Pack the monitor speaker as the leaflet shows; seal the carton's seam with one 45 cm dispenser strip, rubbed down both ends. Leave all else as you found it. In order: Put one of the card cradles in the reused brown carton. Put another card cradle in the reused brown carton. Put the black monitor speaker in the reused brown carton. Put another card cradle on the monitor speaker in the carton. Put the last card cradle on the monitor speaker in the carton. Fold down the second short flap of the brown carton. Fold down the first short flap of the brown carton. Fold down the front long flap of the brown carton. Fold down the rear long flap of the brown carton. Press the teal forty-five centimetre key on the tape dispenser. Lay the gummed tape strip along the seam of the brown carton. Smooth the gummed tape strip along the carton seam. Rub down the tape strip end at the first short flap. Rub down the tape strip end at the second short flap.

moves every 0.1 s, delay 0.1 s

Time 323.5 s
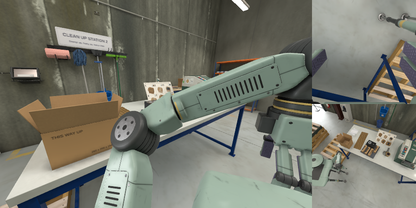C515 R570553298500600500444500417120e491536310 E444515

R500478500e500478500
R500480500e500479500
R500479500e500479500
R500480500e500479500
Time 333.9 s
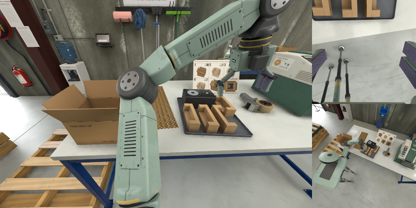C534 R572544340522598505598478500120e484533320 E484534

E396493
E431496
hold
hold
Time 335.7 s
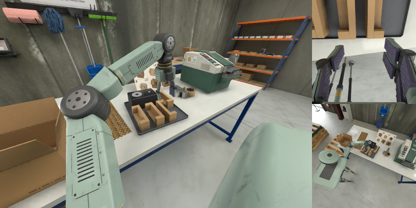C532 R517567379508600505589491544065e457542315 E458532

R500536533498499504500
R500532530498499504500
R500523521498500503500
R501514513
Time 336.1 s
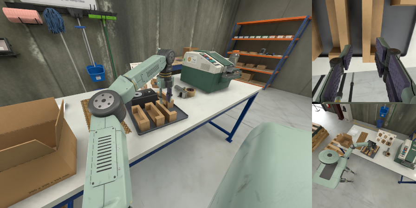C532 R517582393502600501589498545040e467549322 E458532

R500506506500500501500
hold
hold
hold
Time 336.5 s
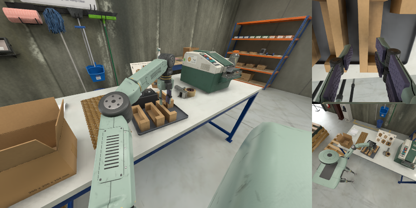C532 R517586396500600499589500545040e471551324 E458532

hold
R499504502
R498509504
R497515506
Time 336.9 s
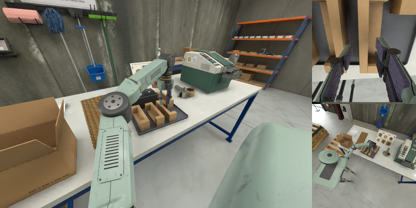C532 R517586397500600500589500545040e471551324 E458532

R496519506
R497521504
R499519501
R500515500
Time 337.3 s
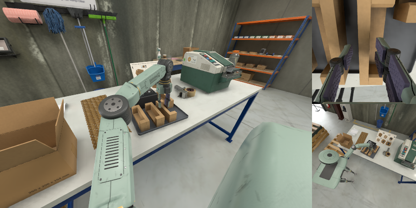C532 R516593398500600500589500545040e469555325 E458532

R500511500
R500506500
hold
R500500500
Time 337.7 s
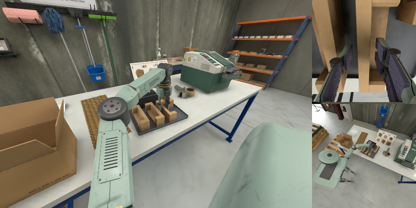C532 R516598398500600500589500545040e468557325 E458532

R500500500500500500469
hold
hold
hold
hold
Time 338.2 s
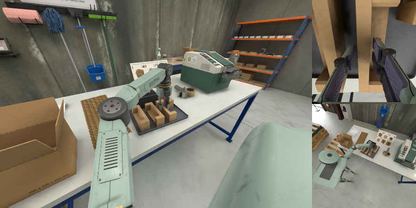C532 R516598398500600500589500545030e468557325 E458532

hold
hold
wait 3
E508500
E532503
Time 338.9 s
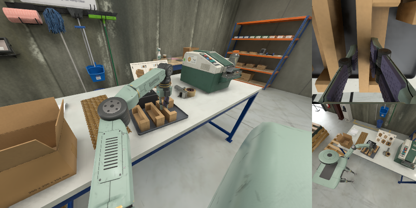C532 R516598398500600500589500545019e468557325 E458532

E564506
E593509
E603510
E591509
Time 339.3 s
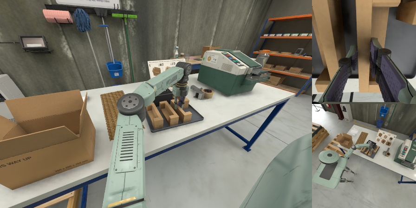C533 R549598393500600500596500526019e487556330 E469533

E561506
hold
hold
hold
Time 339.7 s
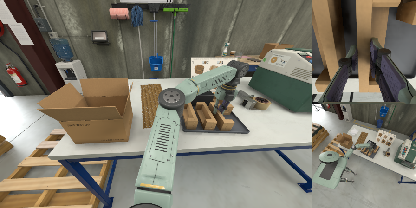C535 R597597371500600500600500496019e519556331 E487535

hold
hold
hold
R500493500
R500485500
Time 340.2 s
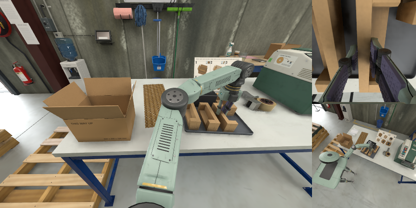C535 R599597370500600500600500494019e520556330 E488535

R499474500
R496466499
R487461499501499500500
R477457498
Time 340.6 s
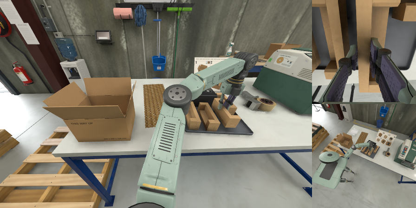C535 R598586370500600500600500494019e522552329 E488535

R466456498502499501500
R461458497502500501500
R458460496503500500500e464482497
R455461496503500498500
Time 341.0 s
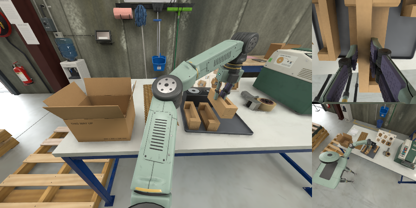C535 R584568369499600503600501495019e513542326 E488535

R454464496505499496500
R453466496506499494500
R451467496507500493500
R449468497506500493500
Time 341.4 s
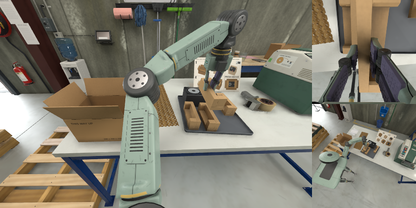C535 R565554367506599512600494496019e494536324 E488535

R450471497506500493500
R449473496507500494500
R446475496507500495500
R446477496507500497500e458503481
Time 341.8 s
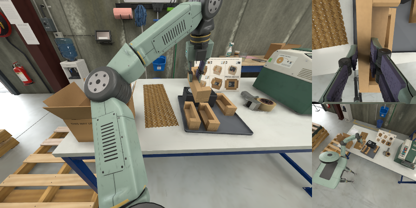C535 R547543366515597521599486495019e471533317 E488535

R445478496506500498500e461505481
R445480496506500499500e464504479
R444482496506499500500e465504477
R443484496507499501500e467506476
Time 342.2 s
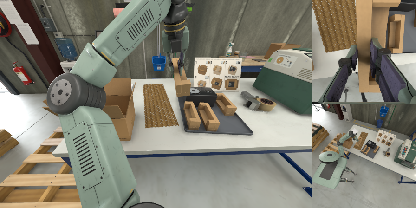C535 R522533364519593531598483493019e455535309 E488535

R442485496507499502500e469506476
R442487496507499503500e472506476
R442489496506498504500e474504474
R441491495505497505500e475497465
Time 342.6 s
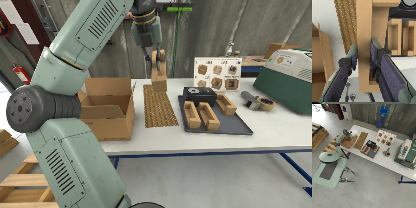C535 R502528362517590539599485493019e442537299 E488535

R440492495503497506500e478495465
R441494495502497507500
R441497495501498507500
R440499495501497508500e487499472
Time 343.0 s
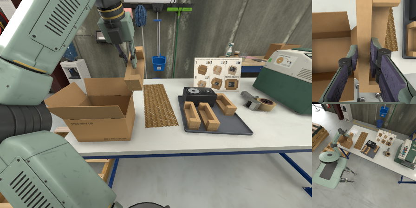C535 R475525360507589545600494496019e433537286 E488535

R441501495500497508500e489495469
R442503494498497507500
R442507494497497506500
R441512495496497506500
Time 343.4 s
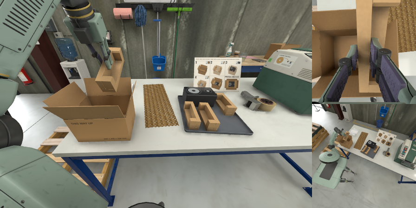C535 R450525358496590543600504499019e428536275 E488535

R445517495494497505500
R449522495492497504500
R456529496489497503500e497500491
R466533496488497502500e499499494
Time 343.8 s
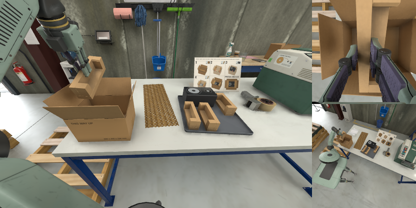C535 R428533355489593535599510502019e425539270 E488535

R479527497490498502500
R487518498494499501500
R495508500497500500500
hold
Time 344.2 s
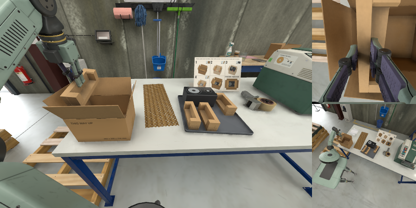C535 R420543354487597523599512504019e424539269 E488535

R501500500
hold
R500500500
R500505500498499501500
R499512501496499501500
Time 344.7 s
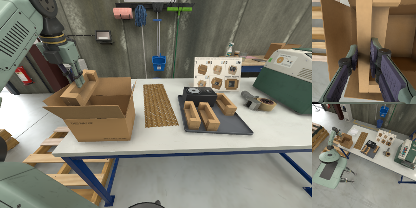C535 R420543354487597522599512503019e424539269 E488535

R499520503493499502500
R499527503491499502500
R499530503490499503500e501501508
R499529502490499503500e502500506
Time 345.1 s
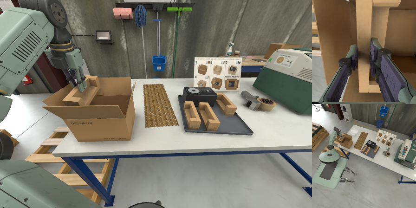C535 R419550355485598513599515504019e424541272 E488535

R499528502492499503500
R499530502494499503500
R497535502496499505500
R496538501498499506500
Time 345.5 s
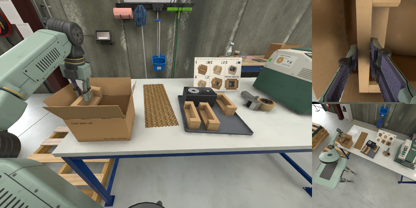C535 R419561356481598502598519503019e424542274 E488535

R496540500500500506500
R496541499500500505500
R495540500500500504500
R495534500500500503500
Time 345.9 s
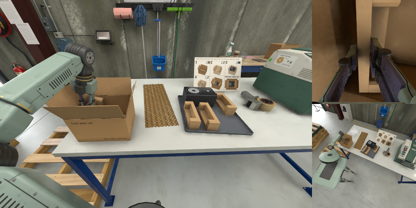C535 R417579356472596499596528503019e420548272 E488535

R495527500500500502500
R495518500
R496513500
R496510500500500500510e499500497
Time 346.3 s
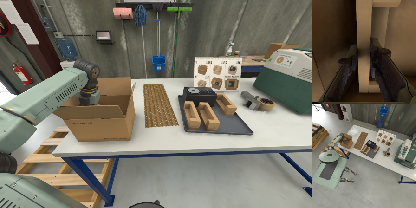C535 R415591356469595499595531503019e418553270 E488535

R498506500500500500508e500497497
hold
hold
hold
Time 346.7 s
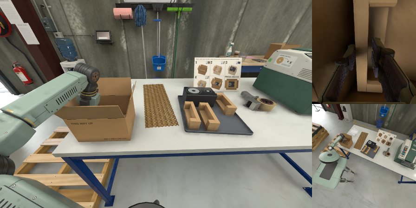C535 R414594356469595499595531503027e417553270 E488535

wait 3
R501495500
R502490500
R503484500
R505481500
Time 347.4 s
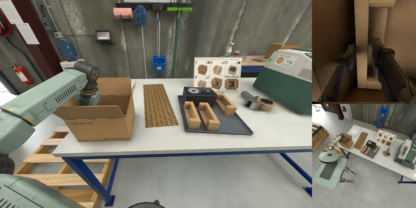C535 R415591356469595499595531503027e418552270 E488535

R511473500
R518465500
R525457500
R528456500501500500512
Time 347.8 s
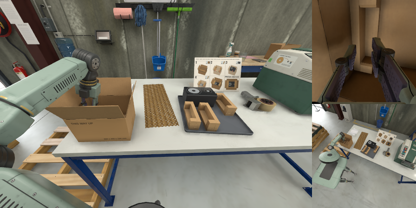C535 R419581356469595500595531503027e421547271 E488535

R532458502503501499500
R537461503505502497500
R541465504508503496500
R545467505510504494500
